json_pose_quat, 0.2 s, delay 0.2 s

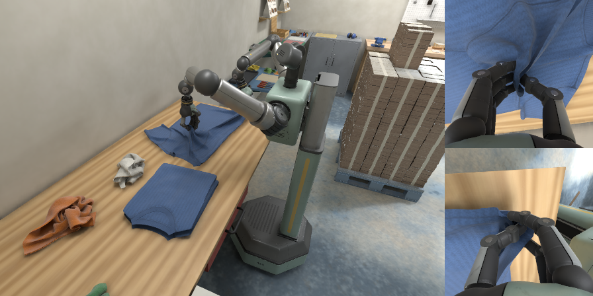R 303 -228 933, -44 -1 -90, -90 2 44, 0, tips 0 4 138, 23 -9 140, 0 18 149, -23 -9 140. L 522 193 944, -3 -4 -100, 43 90 -5, 2, tips 0 8 142, 23 -9 145, 0 -12 146, -23 -8 145. Base. Camera -97 1263 1635, 31 -77 -55, -92 -39 3
{"right": {"position": [0.303, -0.228, 0.933], "rotation": [0.165, 0.683, -0.694, -0.155], "gripper": 0.000, "thumb": [0.000, 0.004, 0.138], "index": [0.023, -0.009, 0.140], "middle": [0.000, 0.018, 0.149], "ring": [-0.023, -0.009, 0.140]}, "left": {"position": [0.522, 0.193, 0.944], "rotation": [0.010, -0.222, -0.975, 0.022], "gripper": 0.002, "thumb": [0.000, 0.008, 0.142], "index": [0.023, -0.009, 0.145], "middle": [0.000, -0.012, 0.146], "ring": [-0.023, -0.008, 0.145]}, "base": [0.000, 0.000, 0.000]}

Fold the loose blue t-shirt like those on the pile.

{"right": {"position": [0.302, -0.228, 0.933], "rotation": [0.164, 0.683, -0.695, -0.155], "thumb": [0.000, 0.018, 0.128], "middle": [0.000, -0.010, 0.138], "ring": [-0.023, -0.009, 0.139]}, "left": {"position": [0.487, 0.201, 1.002], "rotation": [0.008, -0.174, -0.985, 0.023], "gripper": 0.001, "thumb": [0.000, 0.003, 0.140], "index": [0.023, -0.007, 0.144], "middle": [0.000, -0.006, 0.144], "ring": [-0.023, -0.007, 0.145]}}
